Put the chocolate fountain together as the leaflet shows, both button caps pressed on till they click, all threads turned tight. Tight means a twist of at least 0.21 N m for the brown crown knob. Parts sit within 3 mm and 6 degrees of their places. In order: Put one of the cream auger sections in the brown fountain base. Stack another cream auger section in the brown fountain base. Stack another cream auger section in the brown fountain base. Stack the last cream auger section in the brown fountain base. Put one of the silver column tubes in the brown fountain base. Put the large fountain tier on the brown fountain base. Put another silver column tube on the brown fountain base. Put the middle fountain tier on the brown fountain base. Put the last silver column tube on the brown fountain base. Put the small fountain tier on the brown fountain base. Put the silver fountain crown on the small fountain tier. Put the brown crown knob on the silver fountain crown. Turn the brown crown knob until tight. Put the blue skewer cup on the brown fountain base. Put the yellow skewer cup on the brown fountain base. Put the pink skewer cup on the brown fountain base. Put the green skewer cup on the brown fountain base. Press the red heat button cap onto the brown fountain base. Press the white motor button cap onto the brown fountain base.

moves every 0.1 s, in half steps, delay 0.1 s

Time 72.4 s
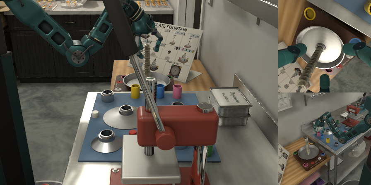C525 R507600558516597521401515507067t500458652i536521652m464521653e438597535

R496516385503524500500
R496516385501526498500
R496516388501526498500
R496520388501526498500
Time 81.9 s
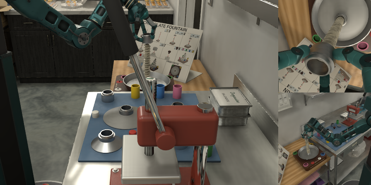C525 R506595599528595516415516550046t500464652i520512652m470517652e437584565

R500516500i494495497m509492497
R500516500500500500500i494495497m509492497
R498514499500500497500i494495498m509492497
R498514499i494495498m509492497
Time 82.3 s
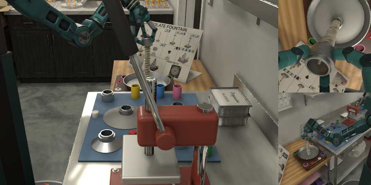C525 R506598599525596514415515550046t500464652i520512652m470517652e436585564

R500512500501500498500i494495498m509492497
R500506500i494495497m509492497
R500502500i494495497m509492497
Ri494495497m509492497
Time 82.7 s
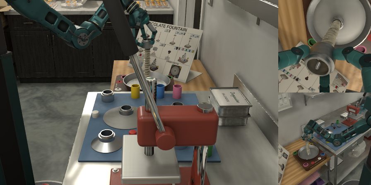C525 R506601599526595515415515550046t500464652i520512652m470517652e436586563

Ri494495497m509492497
R498504499501500498500i494495497m509492497
R498520499503500497500i494495497m509492497
R498540499502500494500i494495497m509492497
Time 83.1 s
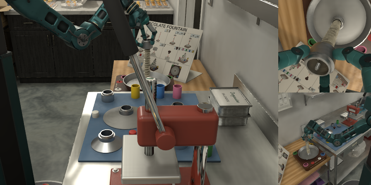C525 R506601599527595515415516550046t500464652i520512652m470517652e435586563

R497558497506500490500i494495497m509492497
R494570498507500485500i494495497m509492497
R494578498510500482500i494495497m509492497
R494580498510500482500i494495497m509492497
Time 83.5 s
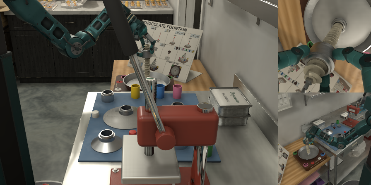C525 R506614599534592519416520551046t500464652i520512652m470517652e429594558

R495582496510500485500i494495497m509492496
R495582496506500490500i495495498m509492497
R497580497i496496498m509492497
R497574497i496496498m508492497
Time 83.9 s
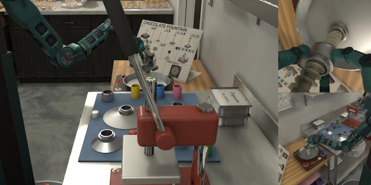C525 R506631598543587524419525552045t500463652i519511651m471517652e420602551

R497564497i496496499m508492497
R497552497500500500500i497496499m508491497
R498538499i497496499m508491497
R497524497i497496498m508491496
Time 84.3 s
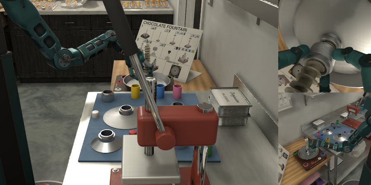C525 R506643599543587525418525552045t500463652i519511652m471517652e418604549

R497512497i497496498m508491496
Ri497496498m508491496
Ri498496499m508491497
Ri498496499m508491497
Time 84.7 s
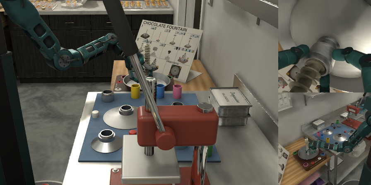C525 R506645599543587525419525552045t500463652i519511651m471517651e418604549

Ri498496499m507491497
Rt500506498i499497499m505494498
Rt500501500i500499500m501499500
Rt500499500i501500500m499500500
R500500497500502500500t500499500i501501500m499501500
Rt500499500i502501500m498501500
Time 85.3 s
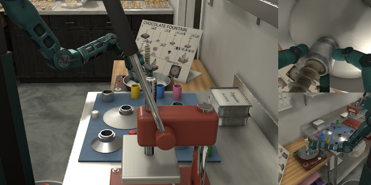C525 R505645598543587524419525553048t500461653i520512651m469518652e418604549

Rt500498500i503502500m498501500
Rt500494500i509505501m494503500
Rt500495500i514508501m495503500
Rt500498500i513507501
